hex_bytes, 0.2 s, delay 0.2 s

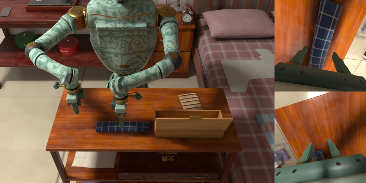R -309 985 910, 1 100 0, 4 -1 100, 44. L -89 1034 872, 0 99 -12, -2 -12 -99, 77. Base. Camera 1090, -1 69 72, 100 1 0

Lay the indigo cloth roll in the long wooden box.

80080080080080080099F7FE7FB8978008008004D0800800800
